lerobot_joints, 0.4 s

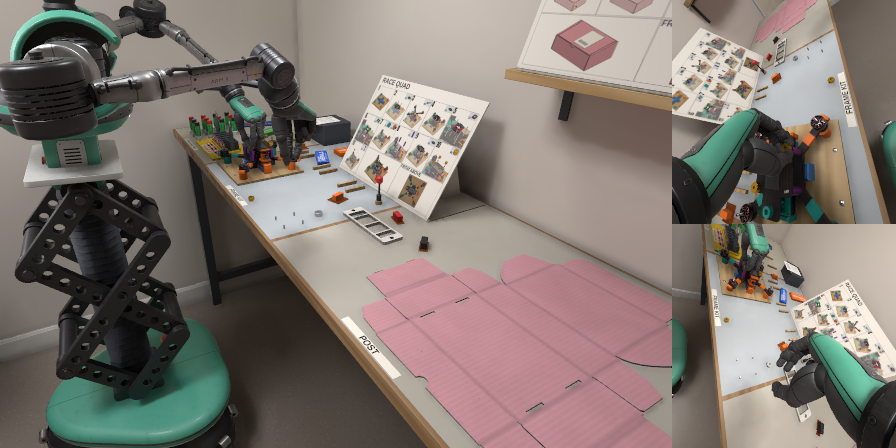R joints 89 101 -83 117 115 -61 -41, 385 -365 185, 1 0 -100, 64 77 1, 23, tips 15 28 124, 23 66 125, 6 66 125, -10 41 66, -21 39 60. L joints 111 45 -123 118 81 -30 15, 421 42 88, 0 1 -100, -47 88 1, 0, tips 16 -42 122, 24 -57 125, 6 -53 123, -10 -41 57, -21 -41 51. Torso joints 296. Base. Camera 62 -1199 494, 41 79 -47, 89 -46 -1
{"right_j1.pos": 89.3, "right_j2.pos": 101.3, "right_j3.pos": -83.4, "right_j4.pos": 116.5, "right_j5.pos": 114.8, "right_j6.pos": -60.9, "right_j7.pos": -40.6, "right_grip.pos": 24, "right_thumb_x.pos": 15.1, "right_thumb_y.pos": 27.6, "right_thumb_z.pos": 123.9, "right_index_x.pos": 23.2, "right_index_y.pos": 65.7, "right_index_z.pos": 125.2, "right_middle_x.pos": 5.8, "right_middle_y.pos": 66.2, "right_middle_z.pos": 125.3, "right_ring_x.pos": -9.8, "right_ring_y.pos": 40.5, "right_ring_z.pos": 66.4, "right_little_x.pos": -21.3, "right_little_y.pos": 39.2, "right_little_z.pos": 59.5, "left_j1.pos": 111.1, "left_j2.pos": 44.9, "left_j3.pos": -123.0, "left_j4.pos": 118.1, "left_j5.pos": 81.0, "left_j6.pos": -30.1, "left_j7.pos": 14.8, "left_grip.pos": 0, "left_thumb_x.pos": 16.2, "left_thumb_y.pos": -41.5, "left_thumb_z.pos": 122.3, "left_index_x.pos": 23.7, "left_index_y.pos": -56.7, "left_index_z.pos": 124.9, "left_middle_x.pos": 5.9, "left_middle_y.pos": -53.4, "left_middle_z.pos": 123.1, "left_ring_x.pos": -10.1, "left_ring_y.pos": -41.5, "left_ring_z.pos": 56.7, "left_little_x.pos": -21.1, "left_little_y.pos": -41.1, "left_little_z.pos": 51.4, "t1.pos": 295.5, "forward.pos": 0.0, "left.pos": 0.0, "turn_left.pos": 0.0}

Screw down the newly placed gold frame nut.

{"right_j1.pos": 89.5, "right_j2.pos": 101.6, "right_j3.pos": -83.1, "right_j4.pos": 116.6, "right_j5.pos": 115.0, "right_j6.pos": -61.3, "right_j7.pos": -40.7, "right_grip.pos": 25, "right_thumb_x.pos": 14.8, "right_thumb_y.pos": 27.8, "right_thumb_z.pos": 123.9, "right_index_x.pos": 23.1, "right_index_y.pos": 65.7, "right_index_z.pos": 125.1, "right_middle_x.pos": 5.8, "right_middle_y.pos": 66.2, "right_middle_z.pos": 125.4, "right_ring_x.pos": -9.8, "right_ring_y.pos": 40.2, "right_ring_z.pos": 65.8, "right_little_x.pos": -21.3, "right_little_y.pos": 38.9, "right_little_z.pos": 59.5, "left_j1.pos": 94.1, "left_j2.pos": 44.7, "left_j3.pos": -102.9, "left_j4.pos": 104.8, "left_j5.pos": 113.2, "left_j6.pos": -48.7, "left_j7.pos": -47.0, "left_grip.pos": 0, "left_thumb_x.pos": 16.3, "left_thumb_y.pos": -46.6, "left_thumb_z.pos": 121.2, "left_index_x.pos": 22.7, "left_index_y.pos": -52.0, "left_index_z.pos": 123.3, "left_middle_x.pos": 5.8, "left_middle_y.pos": -52.5, "left_middle_z.pos": 123.1, "left_ring_x.pos": -10.3, "left_ring_y.pos": -42.8, "left_ring_z.pos": 55.6, "left_little_x.pos": -20.9, "left_little_y.pos": -41.0, "left_little_z.pos": 51.5, "t1.pos": 293.0, "forward.pos": 0.0, "left.pos": -0.1, "turn_left.pos": 0.0}
